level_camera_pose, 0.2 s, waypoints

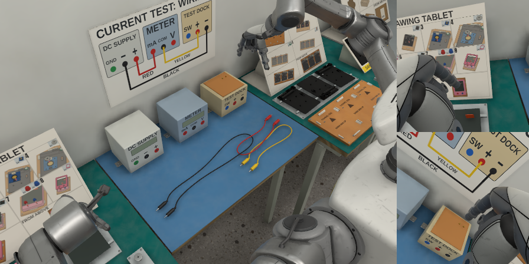R 166 630 967, 0 100 0, -64 0 77, 72, tips 9 -9 133, 17 111 134, 6 47 81, -11 43 71. L -306 748 447, 19 92 33, 88 -1 -48, 73, tips 9 10 133, 16 -112 134, 7 -47 81, -11 -44 72. Base. Camera 951, -2 71 70, 100 3 0
R541657492500600500436500577072t500500500i500500500m500500500r500500500 L424687362519592533588499452073t500500500i500500500m500500500r500500500 B500500500

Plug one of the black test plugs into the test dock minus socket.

R538660487499600499435500576057t502511500i500486501r500501500 L423687362519592533588499452074i500500501m500500501
